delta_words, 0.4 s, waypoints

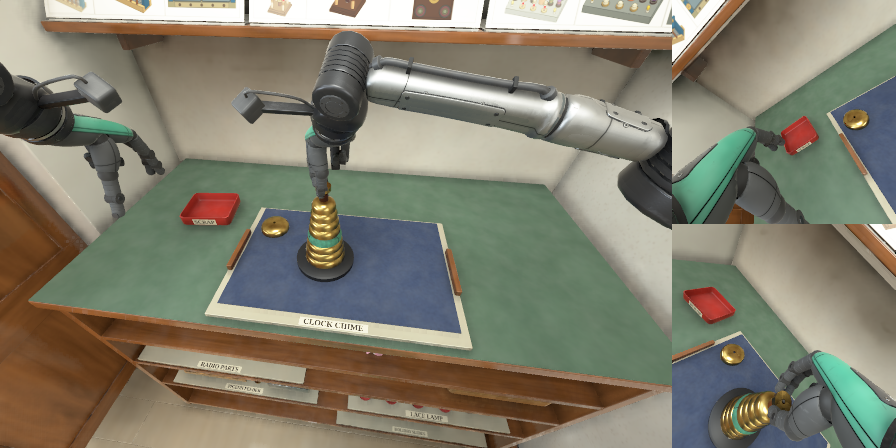R -24 268 394, 1 100 -1, -19 2 98, 18, tips 19 29 124, 23 62 124, 6 64 124, -10 40 63, -21 39 56. L -323 250 359, -1 100 0, 5 0 -100, 96, tips 15 12 123, 24 -105 124, 6 -106 125, -10 -40 66, -21 -39 60. Base. Camera 483, 0 68 74, 100 -1 0

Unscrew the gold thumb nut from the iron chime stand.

R right 3 down 1 away 2 ccw 52 tipleft 1 close 15t499503499i500499500m500498500r500500499l500500500 L left 1 up 1 away 1 tipaway 0t500500500i500500500m500500500r500500501l501501500 B500500500
